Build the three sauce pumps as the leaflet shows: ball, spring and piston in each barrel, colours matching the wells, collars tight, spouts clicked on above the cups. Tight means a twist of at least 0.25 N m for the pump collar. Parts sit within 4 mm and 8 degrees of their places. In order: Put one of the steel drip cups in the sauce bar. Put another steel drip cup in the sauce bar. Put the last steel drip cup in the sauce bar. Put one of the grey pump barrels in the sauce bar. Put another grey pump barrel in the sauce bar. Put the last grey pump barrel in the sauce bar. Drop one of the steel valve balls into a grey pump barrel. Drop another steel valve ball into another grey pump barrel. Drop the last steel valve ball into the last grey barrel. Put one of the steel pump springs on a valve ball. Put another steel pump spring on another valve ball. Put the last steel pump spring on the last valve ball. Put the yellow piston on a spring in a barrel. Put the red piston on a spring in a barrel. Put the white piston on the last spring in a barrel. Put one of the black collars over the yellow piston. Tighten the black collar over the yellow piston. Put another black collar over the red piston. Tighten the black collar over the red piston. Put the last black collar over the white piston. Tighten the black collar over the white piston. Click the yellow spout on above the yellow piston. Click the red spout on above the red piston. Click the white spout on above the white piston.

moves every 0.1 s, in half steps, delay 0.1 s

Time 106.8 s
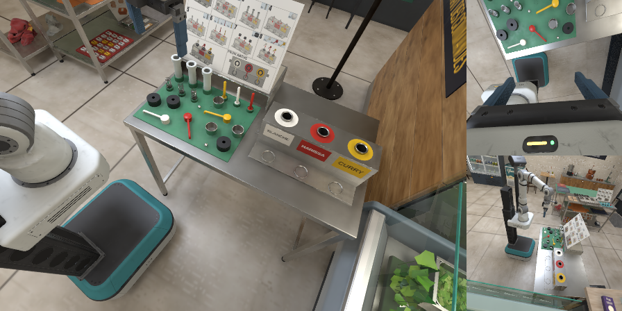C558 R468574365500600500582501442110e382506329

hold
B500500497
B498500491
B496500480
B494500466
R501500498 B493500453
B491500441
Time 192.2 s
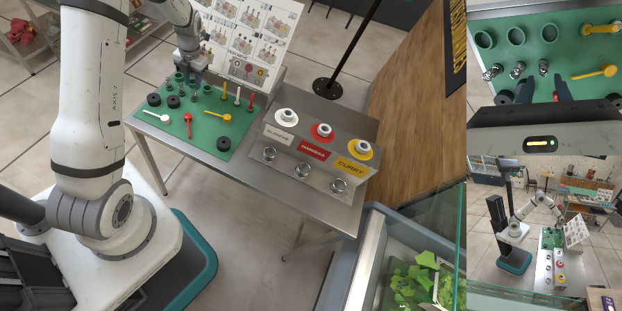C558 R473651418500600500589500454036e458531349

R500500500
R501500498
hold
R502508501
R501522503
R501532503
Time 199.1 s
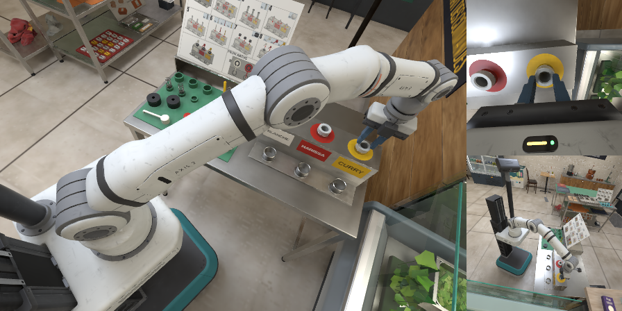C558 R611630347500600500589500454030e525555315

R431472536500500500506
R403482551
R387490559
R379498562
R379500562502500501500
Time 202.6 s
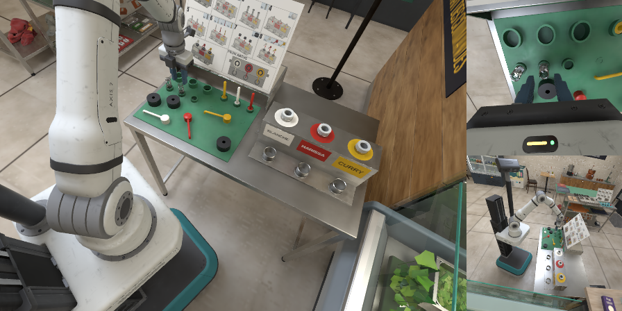C558 R460654424500600500589500454036e452534354

R499530502500498500464
R499520497
hold
R500500500
hold
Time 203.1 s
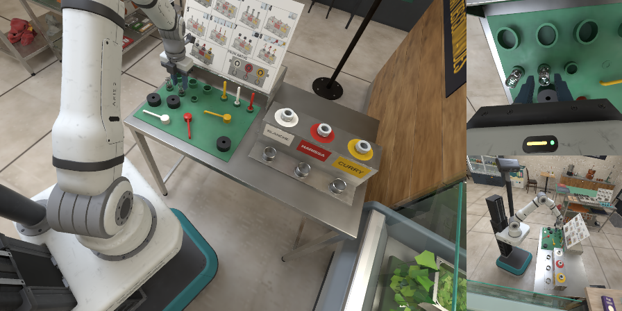C558 R460659425500600500589500455036e453536356

hold
hold
hold
R500496500
R500476500
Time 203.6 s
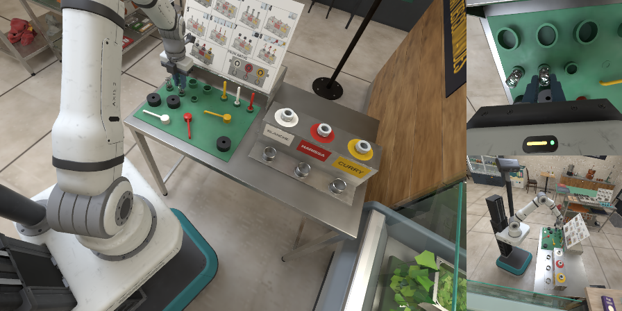C558 R460658425500600500589500454020e453536356

R501452498
R511430494
R526422485
R555418471
R581422456
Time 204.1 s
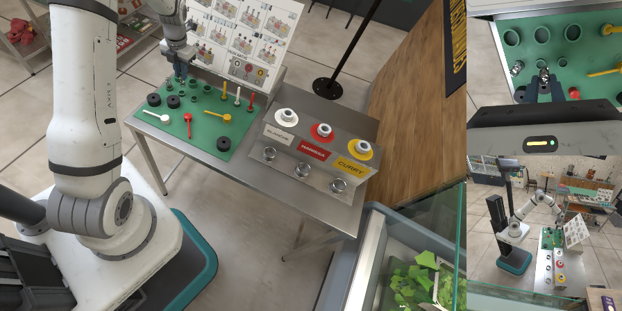C558 R466642422500600500589500455020e454528347

R604432444
R612444438
R617454438
R619460437
R620466435
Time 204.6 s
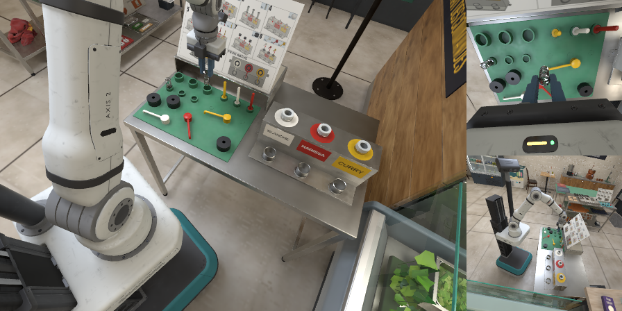C558 R493628408499600500589501455020e464521333

R622470436
R622472436
R622474436
R623476434
R623478434
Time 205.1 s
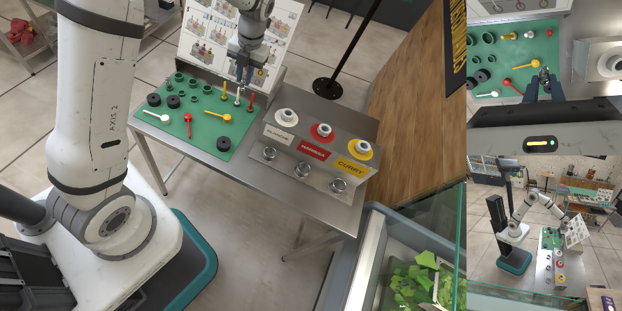C558 R524621392499600500589501455020e474520325

R625480435
R624480437
R622480436
R623484434
R625486435
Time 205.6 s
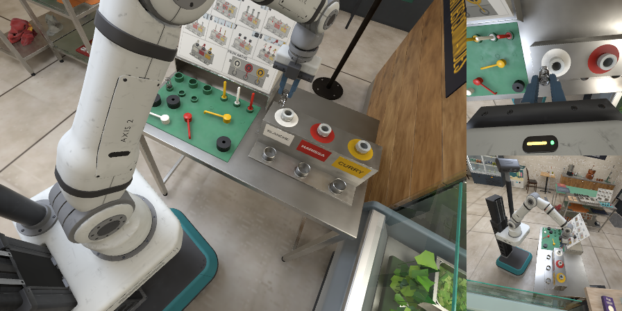C558 R555616376499600500589501455020e488524320

R622490436
R613496441
R598504448
R570514462
R542520478
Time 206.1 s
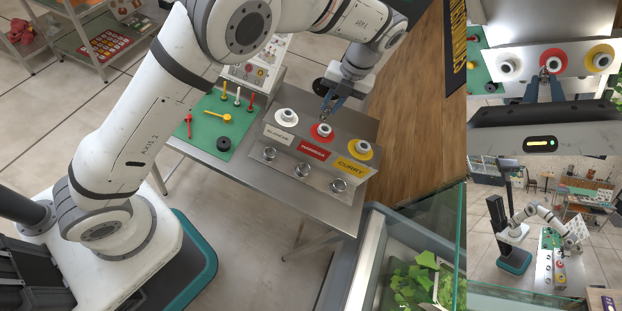C558 R582616362499600500589501455020e503533318

R516514492
hold
R500500500
hold
hold
R499508502
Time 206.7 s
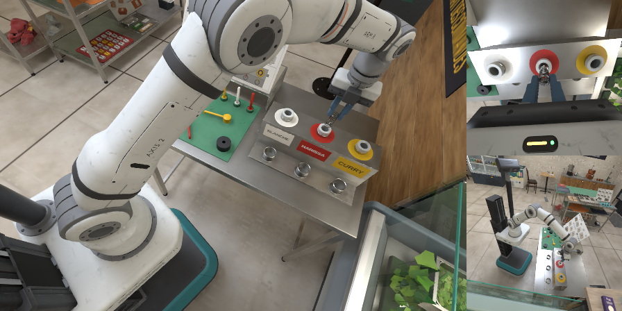C558 R584618361500600500589500455020e505534318

R497518501
R499528502
R500532500
R500542500
R498550499
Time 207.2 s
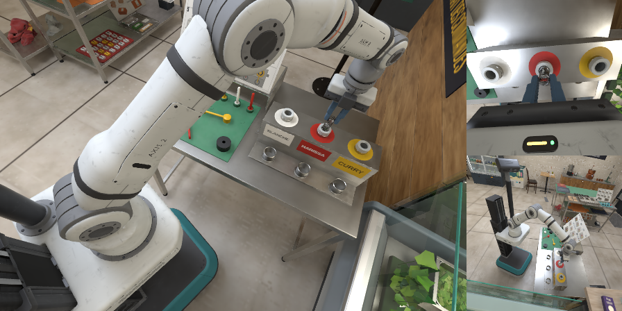C558 R584625361500600500589500455020e506536319

R500546500
R500532500
R500516500
hold
hold
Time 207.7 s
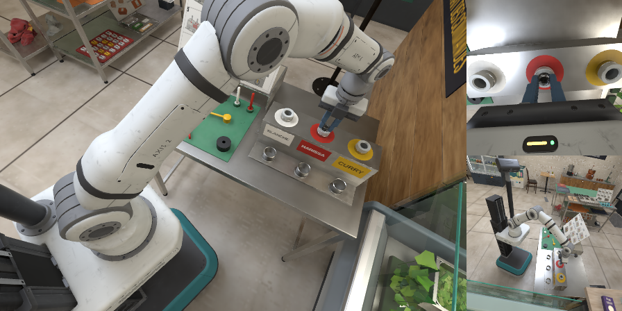C558 R584633361500600500589500455020e508538320

hold
hold
R500498500500502500510
hold
hold
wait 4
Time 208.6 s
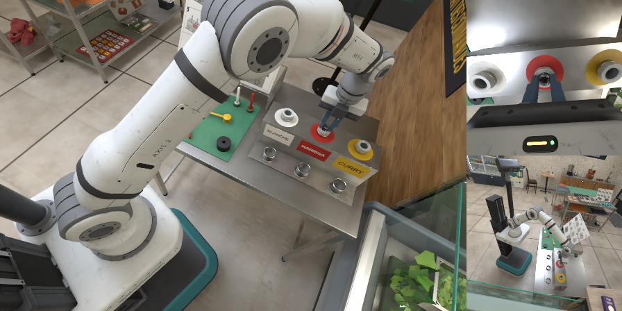C558 R584632361500600500589500454024e508538320

hold
R498498499
R495486502
R487474505
R464470520
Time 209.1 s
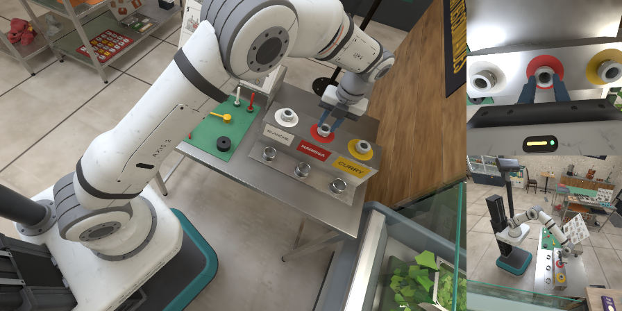C558 R583631362500600500589500454030e507537319

R436476534500498500506
R408486548
R390496556500500500500
R383504562
R382508564
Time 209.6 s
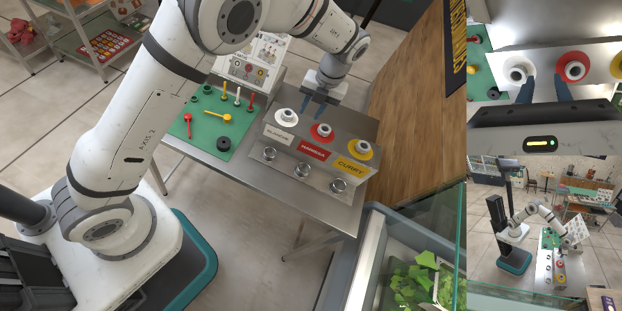C558 R563627372500600500589500454036e493528322

R383512562
R382514559
R384514560
R383514562
R383514562
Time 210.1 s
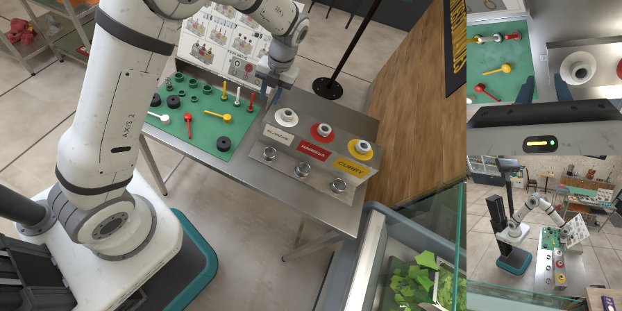C558 R534630387500600500589500454036e479523327

R383516562
R386516561
R385516563
R383518562
R383520562
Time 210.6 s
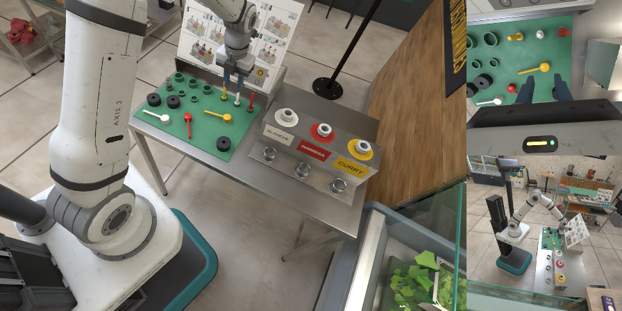C558 R504634402500600500589500454036e468523335

R384520560
R386520561502500501500
R385522563
R385524563
R386528561
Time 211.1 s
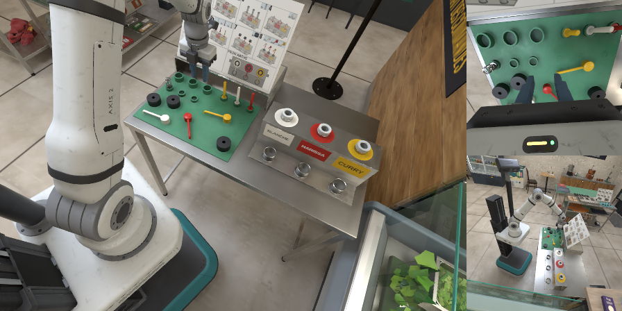C558 R475640417501600500589499454036e456527345

R388532560
R400536554
R416538545
R444536531
R467530517
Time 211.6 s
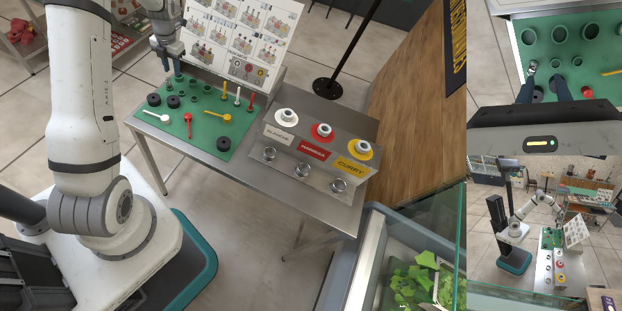C558 R450648430501600500589499454036e446535355

R486518507
R497506503
hold
hold
R498514499
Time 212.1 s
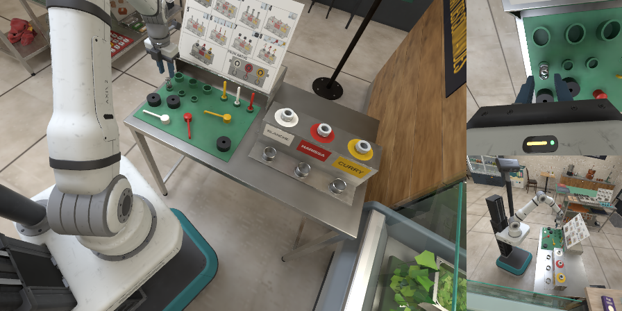C558 R447652432500600500589500454036e446536357

R496528498
R496536498
R498532499500500500464
R500518500
hold
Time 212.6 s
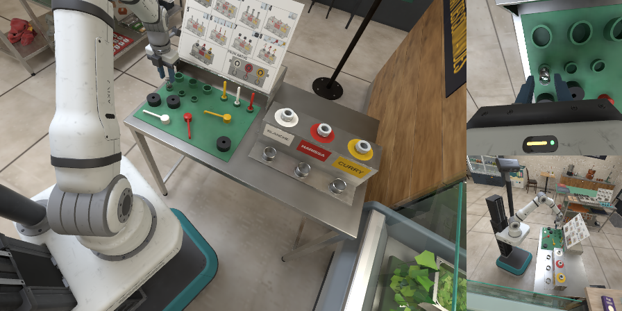C558 R447659432500600500589500454030e446539360

R500500500
hold
hold
R500496500
R500478500
R501456498
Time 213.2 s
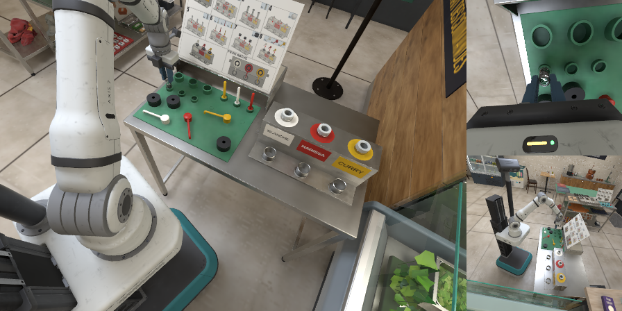C558 R447657432500600500589500454020e446539359

R509440493
R525436487
R556438469
R584440455
R604444444
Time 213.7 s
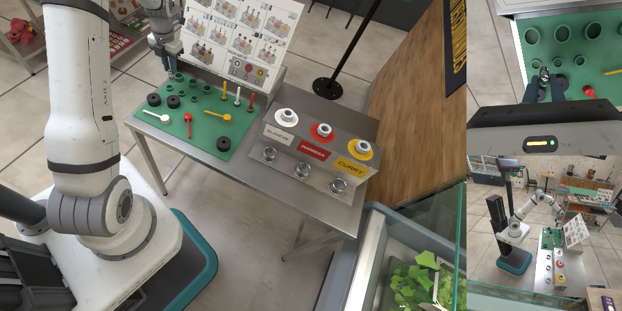C558 R457642426500600500589500454020e450530350

R612450440
R617456438
R618460436
R618464436
R618466436
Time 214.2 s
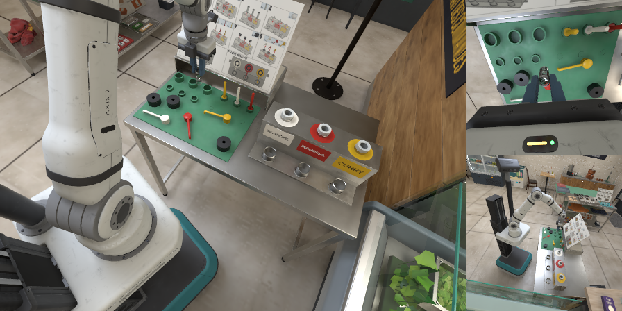C558 R486631411500600501589501454020e461522336

R618468436
R618470436
R619470437
R619472437
R619472437
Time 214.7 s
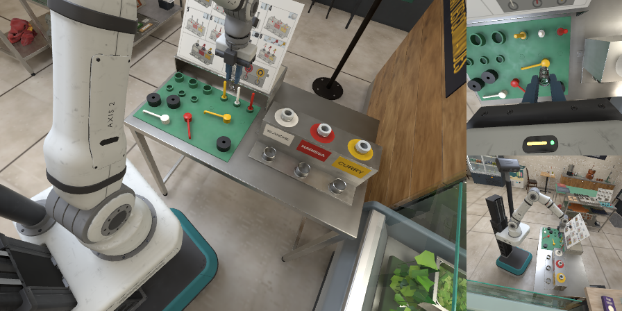C558 R516623396499600501589501454020e471519327

R619474437
R620476435
R619478437
R611482442
R594488450
